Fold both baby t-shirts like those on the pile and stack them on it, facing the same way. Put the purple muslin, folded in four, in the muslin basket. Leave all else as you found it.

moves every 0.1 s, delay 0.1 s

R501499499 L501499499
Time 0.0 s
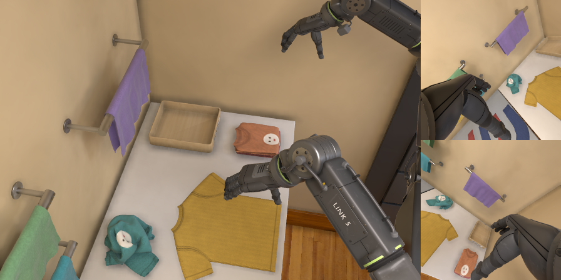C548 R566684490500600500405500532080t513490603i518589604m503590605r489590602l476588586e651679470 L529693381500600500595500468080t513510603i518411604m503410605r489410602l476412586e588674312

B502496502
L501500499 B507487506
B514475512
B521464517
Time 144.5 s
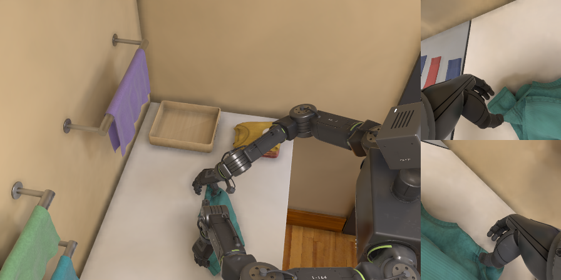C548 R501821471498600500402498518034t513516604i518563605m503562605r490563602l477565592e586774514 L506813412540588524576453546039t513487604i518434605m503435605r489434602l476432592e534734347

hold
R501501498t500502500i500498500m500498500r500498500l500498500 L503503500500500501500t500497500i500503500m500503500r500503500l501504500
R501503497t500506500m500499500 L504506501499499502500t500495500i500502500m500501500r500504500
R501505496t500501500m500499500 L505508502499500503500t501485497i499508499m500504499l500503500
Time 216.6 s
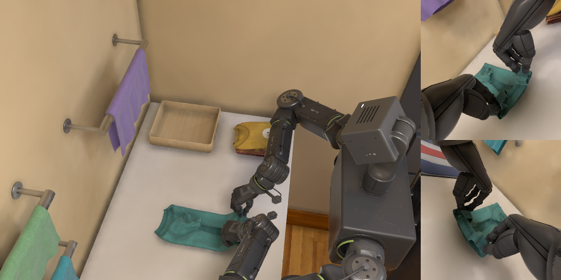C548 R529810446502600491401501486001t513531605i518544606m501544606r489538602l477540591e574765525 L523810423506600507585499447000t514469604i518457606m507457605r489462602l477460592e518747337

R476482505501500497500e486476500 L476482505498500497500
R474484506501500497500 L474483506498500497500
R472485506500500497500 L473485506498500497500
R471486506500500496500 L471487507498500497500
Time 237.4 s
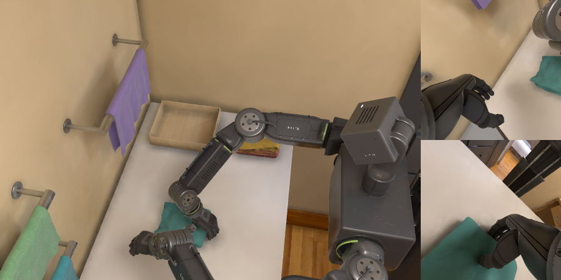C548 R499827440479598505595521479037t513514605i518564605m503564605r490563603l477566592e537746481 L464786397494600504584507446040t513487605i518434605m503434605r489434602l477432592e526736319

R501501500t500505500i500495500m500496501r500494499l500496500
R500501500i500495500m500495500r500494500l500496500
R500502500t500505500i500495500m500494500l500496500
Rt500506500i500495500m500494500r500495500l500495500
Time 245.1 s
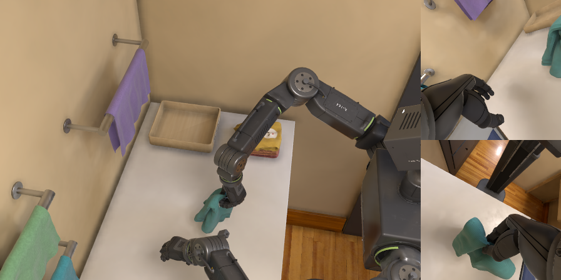C548 R515783441451583526574555461000t513529604i518540605m503539605r489538602l477540591e568713487 L484787394495600504584506446040t513487605i518434605m503434605r489434602l477432592e547736315

hold
hold
hold
hold
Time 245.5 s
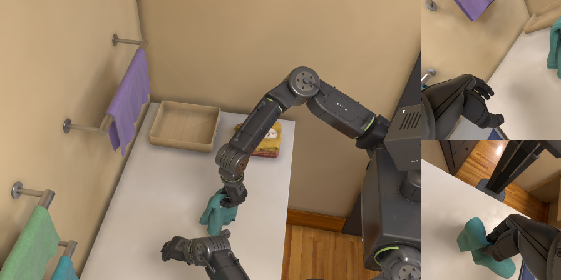C548 R517782441450583526573556462000t513529604i518540605m503539605r489538602l477540591e568713488 L486786393494600504584507446040t513487605i518434605m503434605r489434602l477432592e548736315

hold
hold
hold
hold
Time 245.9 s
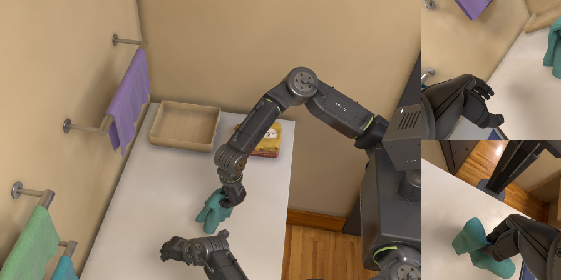C548 R517782441451583526574556462000t513529604i518540605m503539605r489538602l477540591e568713488 L485786393494600504584507446040t513487605i518434605m503434605r489434602l477432592e548736315

hold
R502498503499504499500
R504496505498507499500
R506495507497510499500
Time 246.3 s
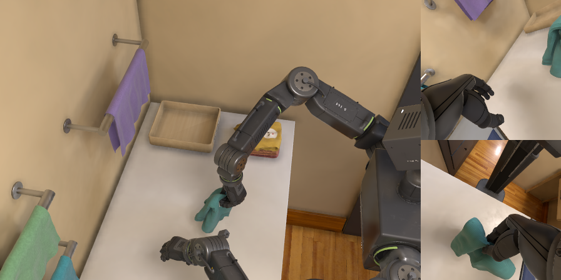C548 R517781441452584527573555458000t513529604i518540605m503539605r489538602l477540591e569713488 L485786393494600504584507446040t513487605i518434605m503434605r489434602l477432592e548736315

R506494509496512499500
R506494510496513498500
R506494510495513498500
R507494510495514498500
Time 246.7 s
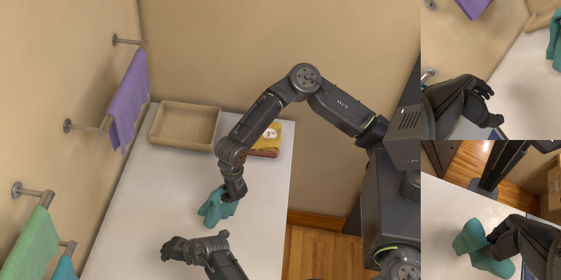C548 R519780445458586529566551445000t513529604i518540605m503539605r489538602l477540591e571713493 L485786393494600504584507446040t513487605i518434605m503434605r489434602l477432592e548736315

R507493511495515498500e508498512
R507493512495516498500e509497511
R507493513495516498500
R507493514495516497500
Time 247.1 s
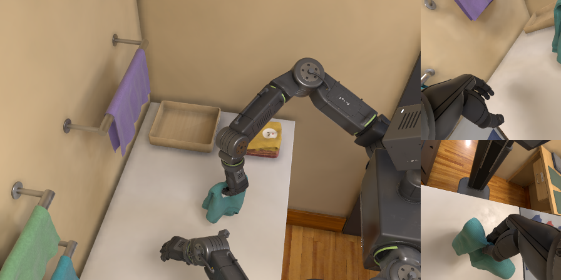C548 R521778449466589531556546431000t512529604i518540605m503539605r489538602l477540591e575711497 L485786393494600504584507446040t513487605i518434605m503434605r489434602l477432592e548736315

R507492515495517497500
R507492515494518497500
R507493516494518498500
R507493517494519498500
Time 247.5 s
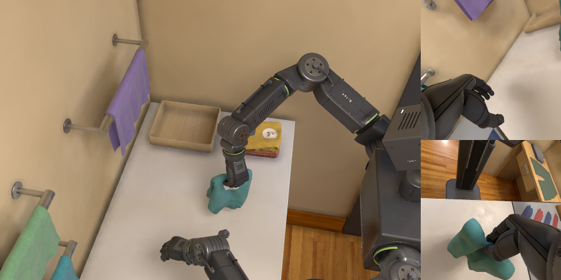C548 R523775454476592531541539417000t512529604i518540605m503539605r489538602l477540591e579712503 L485786393494600504584507446040t513487605i518434605m503434605r489434602l477432592e548736315

R507493518494519497500e514499515
R508493519494519497500
R507493519494520497500
R507493519494520497500
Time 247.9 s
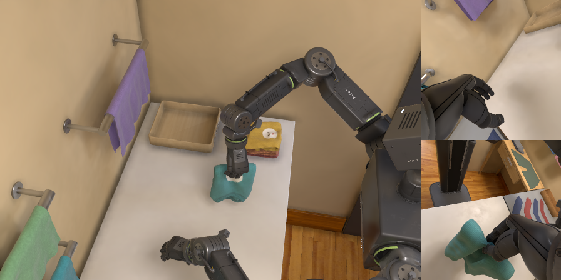C548 R526773460486595529521531407000t512529604i518540605m503539605r489538602l477540591e585712510 L485786393494600504584507446040t513487605i518434605m503434605r489434602l477432592e548736315

R507493520494520497500
R508494521494520497500
R508494522494521497500e520503516
R508494523493521497500e521503515
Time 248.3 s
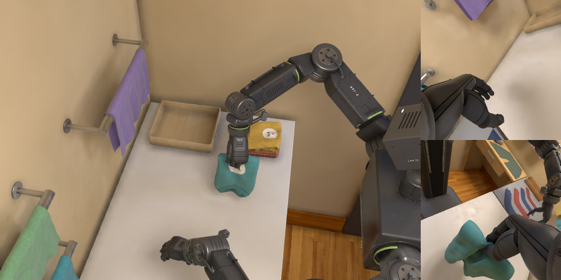C548 R528771468496597524499524403000t512529604i518540605m503539605r489538602l477540591e592713516 L485786393494600504584507446040t513487605i518434605m503434605r489434602l477432592e548736315

R508494523493521497500e522508517
R508495524493521499500e525514520
R508495524494521502500
R508496526494521504500
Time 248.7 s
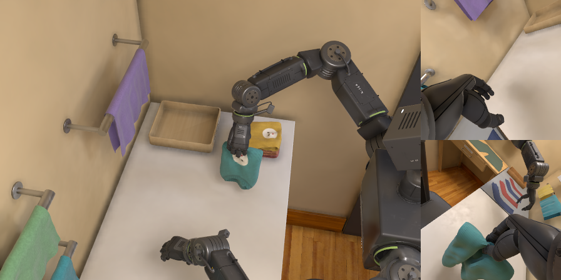C548 R531769476503599515474515405000t512529604i518540605m503539606r489538602l477540591e601717523 L485786393494600504584507446040t513487605i518434605m503434605r489434602l477432592e548736315

R507495528494520505500
R506496529494520505500
R505496531495520506500e530519515
R504496532495520506500
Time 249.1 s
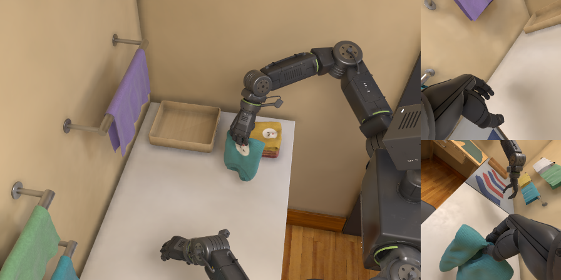C548 R533768486499600507450506413000t512529604i518540605m503540606r489538602l477540591e612722529 L485786394494600504584507446040t513487605i518434605m503434605r489434602l477432592e548736315

R504496533495520506500
R503495532495520506500
R502496532495520506500
R501496532494520506500
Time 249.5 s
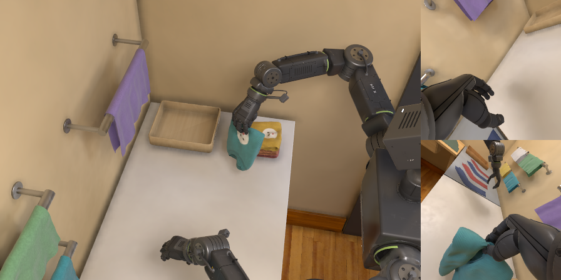C548 R533767498493600502430496428000t512530604i518540605m503540606r489538602l477540591e622729533 L485786394494600504584507446040t513487605i518434605m503434605r489434602l477432592e548736315

R501497532494520505500
R501497531495519505500
R501497531495519505500
R501497529495519506500
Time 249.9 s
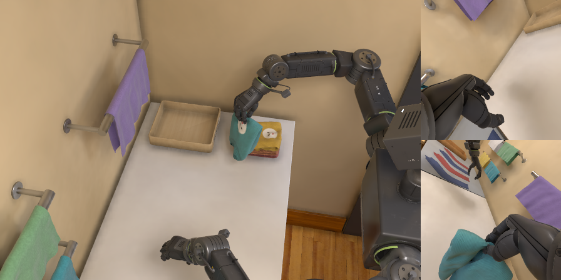C548 R533766509487599497416487447000t512530604i518540605m503540606r489538602l477540591e630734534 L485786394494600504584507446040t513487605i518434605m503434605r489434602l477432592e547736315

R501498528495519506500
R501498525495519506500
R501499524496518505500
R500499522497516506500
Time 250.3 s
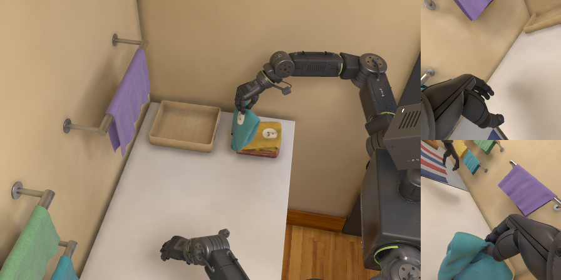C548 R532766519479598494408478469000t511530604i518540605m503540606r489538602l477540591e636739535 L485786394494600504584507446040t513487605i518434605m503434605r489434602l477432592e547736315

R500499520498514506500
R501500518499513507500
R501500517500512507500
R501501516500511507500t506533483
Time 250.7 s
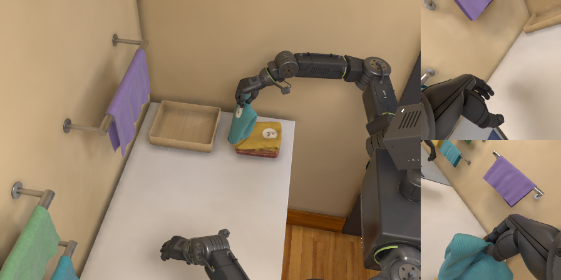C548 R532766526471595496406470485000t511530604i518540605m503540606r489538602l477540591e640742534 L485786394494600504584507446040t513487605i518434605m503434605r489434602l477432592e547736315

R501501515500510507500
R500502515500510507500
R500502514500510506500
R500502513500509506500
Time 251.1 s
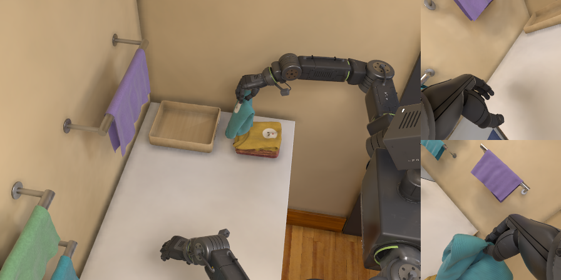C548 R531767532463593500407463497000t511530604i518540605m503540606r489538602l477540591e643744534 L485786394494600504584507446040t513487605i518434605m503434605r489434602l477432592e547736315

R501502511500509506500
R500502510500508506500
R500502510500508505500
R500502509500508505500
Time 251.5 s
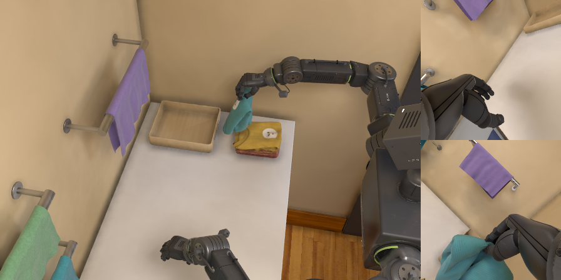C548 R531768536457590503410457506000t511530604i518540605m503540606r489538602l477540591e645746534 L485786394494600504584507446040t513487605i518434605m503434605r489434602l477432592e547736315

R500501508500507504500
R501500504500504503500
R501499501500502502500
hold
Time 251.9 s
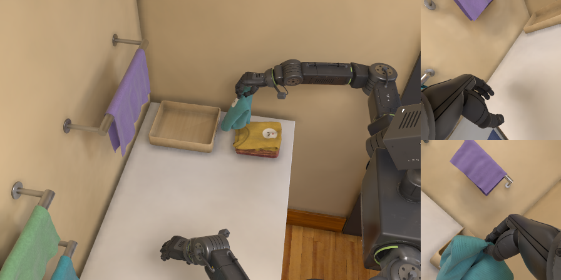C548 R530768539453588506412453512000t511530604i518540605m503541606r489538602l477540591e646747534 L485786394494600504584507446040t513487605i518434605m503434605r489434602l477432592e547736315

R501499499
hold
hold
hold
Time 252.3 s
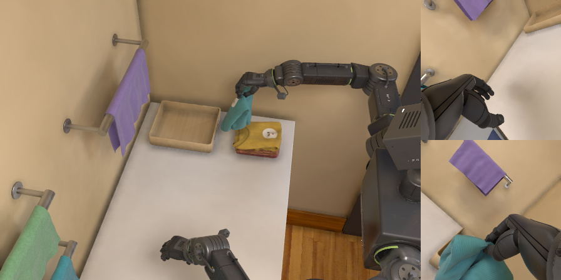C548 R530768539453588506413453512000t511530604i518540605m503541606r489538602l477540591e646747534 L485786394494600504584507446040t513487605i518434605m503434605r489434602l477432592e547736315

hold
hold
R501498498
hold
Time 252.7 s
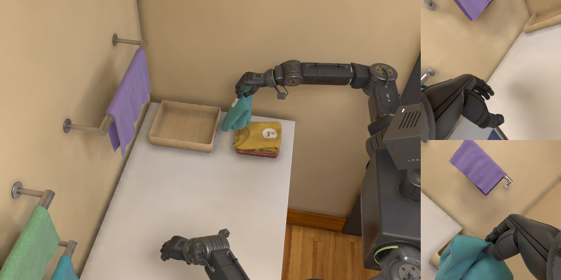C548 R530768538453588506413453512000t511530604i518540605m503541606r489538602l477540591e646747534 L485786394494600504584507446040t513487605i518434605m503434605r489434602l477432592e547736315

hold
hold
hold
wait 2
R501502499500500502500
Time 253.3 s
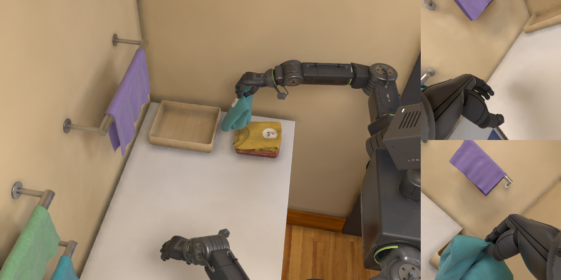C548 R530768538453588506413453512000t511530604i518540605m503541606r489538602l477540591e646747534 L485786394494600504584507446040t513487605i518434605m503434605r489434602l477432592e547736315

R502504499501500503500
R502506499501500505500
R503507499501500506500
R504509499501500506500
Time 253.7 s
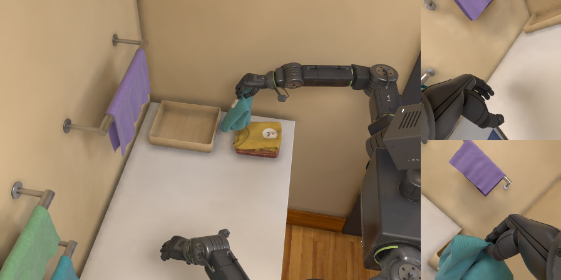C548 R530770539449586507415449511000t511530604i518540605m503541606r489538602l477540591e647748533 L485786394494600504584507446040t513487605i518434605m503434605r489434602l477432592e547736315

R504509498501500507500
R505511498501501507500
R507511498501500507500
R510513497501500506500
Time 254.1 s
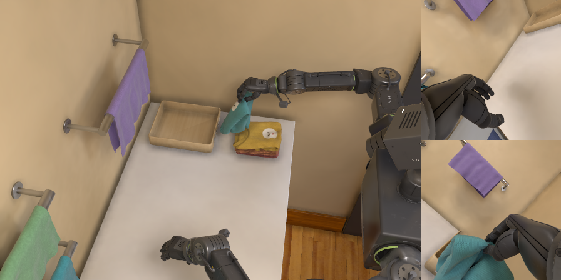C548 R532774538442581508420442511000t511530604i518540605m503541606r489538602l477540591e651750532 L485786394494600504584507446040t513487605i518434605m503434605r489434602l477432592e547736315

R514513497501500506500m502488493e514509495
R517514497501500506500
R519515496501500506500
R519514496500500505500
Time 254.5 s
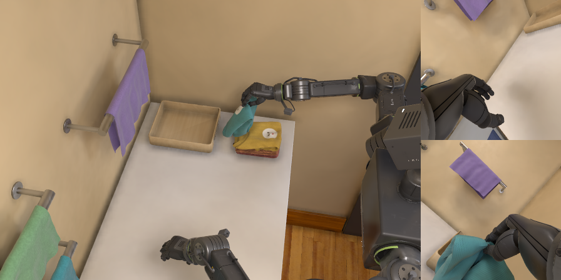C548 R537779538436577509424436510000t511530604i518540605m502540606r489538602l477540591e657755530 L485786394494600504584507446040t513487605i518434605m503434605r489434602l477432592e547736315

R519513495
R520513495500499502500
R520513495501500502500
R521513496501500502500
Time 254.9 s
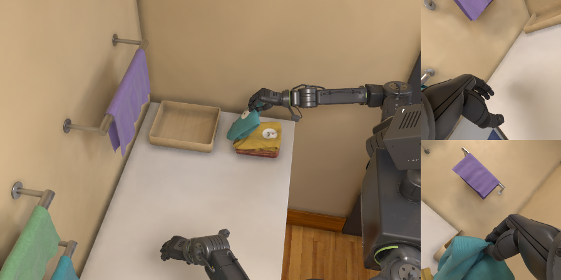C548 R543784536434574509426433510000t511530604i518540605m502540606r489538602l477540591e664761526 L485786394494600504584507446040t513487605i518434605m503434605r489434602l477432592e547736315

R520513496500500502500
R520515496
R520515496500500502500
R520516496
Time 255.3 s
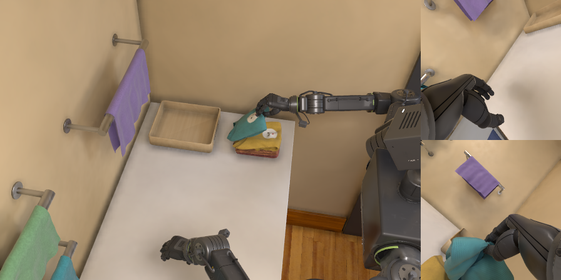C548 R550789535432573509428432510000t511530604i518540605m502540606r489538602l477540591e670765521 L485786394494600504584507446040t513487605i518434605m503434605r489434602l477432592e547736315

R520515496
R518515496
R517515496
R515515496
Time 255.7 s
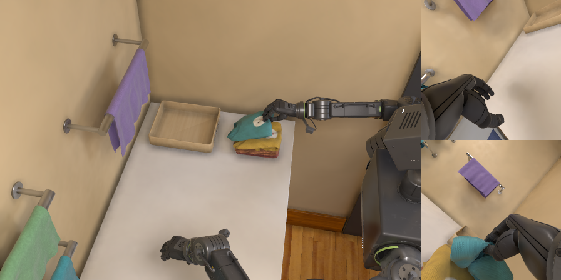C548 R556795534431572510428431510000t511530604i518540605m502540606r489538602l477540591e675768517 L485786394494600504584507446040t513487605i518434605m503434605r489434602l477432592e547736315

R515515497
R513514497
R512513497500500499500
R511511497
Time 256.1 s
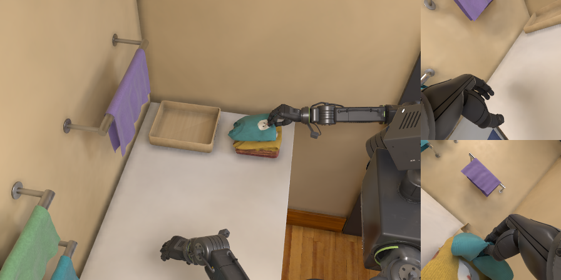C548 R561800534432572509428431510000t511530604i518540605m502540606r489538602l477540591e679769513 L485786394494600504584507446040t513487605i518434605m503434605r489434602l477432592e547736315

R510510498
R507507499500500499500
hold
hold
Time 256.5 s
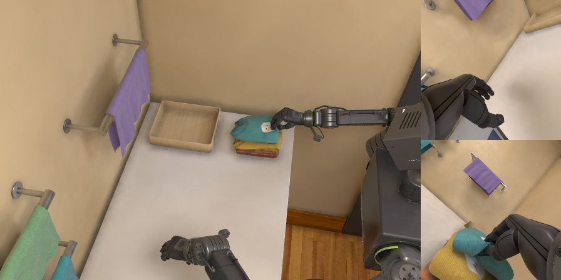C548 R563803533432573509428432510000t511530604i518540605m502540606r489538602l477540591e680770512 L485786394494600504584507446040t513487605i518434605m503434605r489434602l477432592e547736315

hold
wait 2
R502500499
R503502498
R504503497
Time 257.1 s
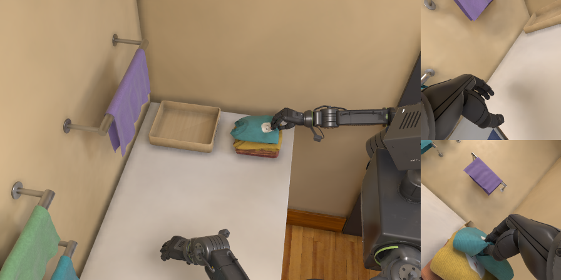C548 R564804533433573509427432510000t511530604i518540605m502540606r489538602l477540591e680770512 L485786394494600504584507446040t513487605i518434605m503434605r489434602l477432592e547736315

R504504497
R505505497499500499500
R505505497
R505504497
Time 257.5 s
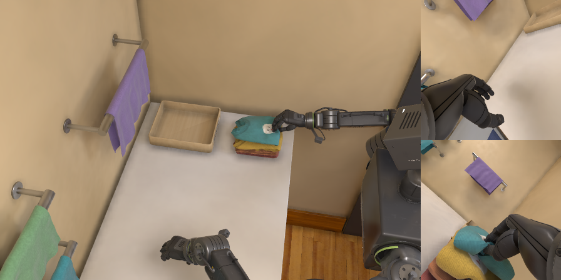C548 R565806532433574509427433510000t511530604i518540605m502540606r489538602l477540591e681770511 L485786394494600504584507446040t513487605i518434605m503434605r489434602l477432592e547736315

R504503498
R503502498
hold
hold
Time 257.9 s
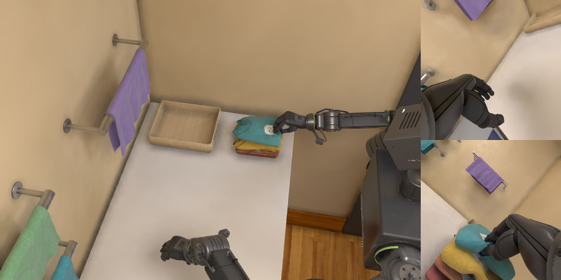C548 R566807532433574509427433510000t511530604i518540605m502540606r489538602l477540591e682770510 L485786394494600504584507446040t513487605i518434605m503434605r489434602l477432592e547736315

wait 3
R502499499500499500500t505525489i498488494m502495496r499506501l498505502
R502498499t502502498i500508501m501512500r498520503l497518503
Rt502481501i500524501m500523500r499531501l499528501
R502497499501500499500t501475501i500528500m501524500r501523499l502524499
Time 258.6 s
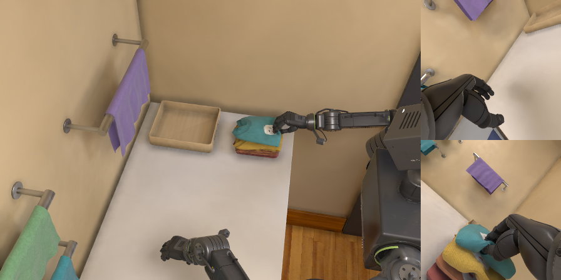C548 R566806532433574508427433510009t512528604i518549606m503552606r487557605l474557594e682769511 L485786394494600504584507446040t513487605i518434605m503434605r489434602l477432592e547736315

R503497499t501477501i499522499m501515499r502510498l503515498
R503497499t500490500m501510499r502506498l502507498
R503496499t500498500r501504499
R503495499
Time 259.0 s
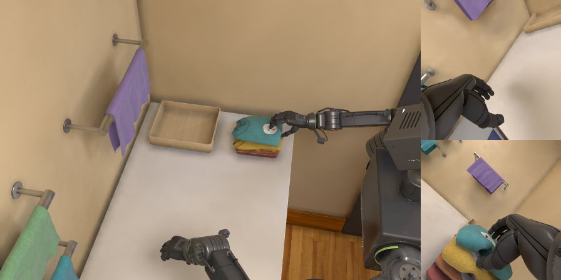C548 R567806532434575509426434509050t513507605i517571605m504570605r490570602l477572592e682768511 L485786394494600504584507446040t513487605i518434605m503434605r489434602l477432592e547736315

R503495499
R504495499i500499500
R504495498
R506494498500500499500
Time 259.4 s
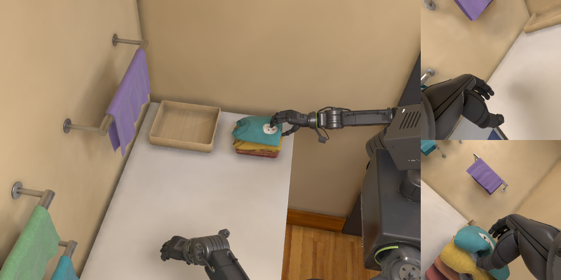C548 R568804532434575509426434509050t513508605i517571605m504571605r490571602l477573592e683767511 L485786394494600504584507446040t513487605i518434605m503434605r489434602l477432592e547736315

R508494498499500497500
R511494497499500496500
R512494496499500496500
R512493497500500496500
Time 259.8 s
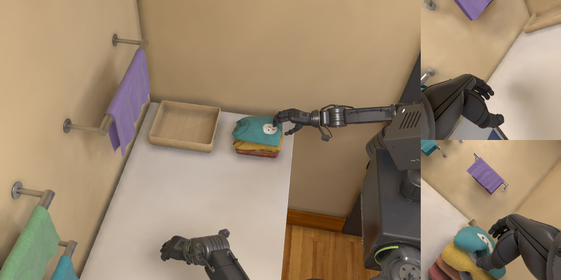C548 R571802531437577508423437510050t513508605i517570605m504571605r490571602l477573592e686761511 L485786394494600504584507446040t513487605i518434605m503434605r489434602l477432592e547736315

R509492497500500495500
R504489498499500492500
R499485497498500488500
R495481497498500486500
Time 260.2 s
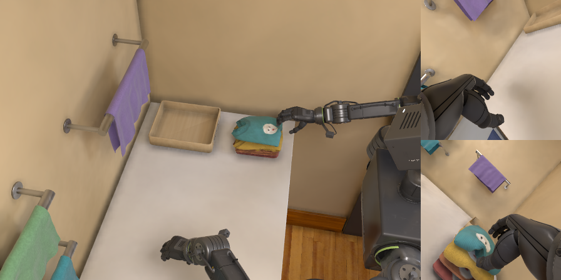C548 R573799530445583507418444511050t513508605i517570605m504571605r490571602l477573592e686751513 L485786394494600504584507446040t513487605i518434605m503434605r489434602l477432592e547736315

R492477495498500485500
R490474495498500486500
R489473494498500486500
R488474496498500486500
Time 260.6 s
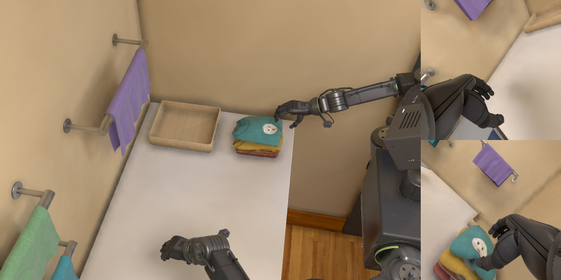C548 R571791529461592505409460512050t513508605i517570605m504571605r490571602l477573592e677730519 L485786394494600504584507446040t513487605i518434605m503434605r489434602l477432592e547736315

R487475497498500485500
R485477500499499487500
R484479502499499488500
R481480506499499489500
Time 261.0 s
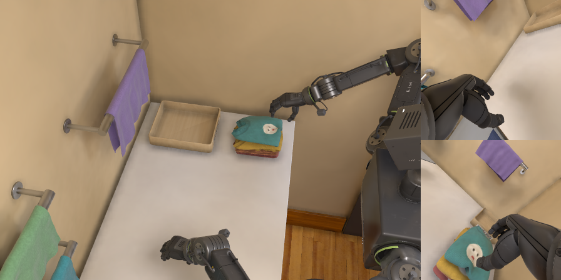C548 R566783529477597503404477512050t513508605i517570605m504571605r490571602l477573592e661706519 L485786394494600504584507446040t513487605i518434605m503434605r489434602l477432592e547736315

R476481506499499489500
R469483505499497490500e400438459
R465485504498497489500e424468472
R465486507498497489500e452492489
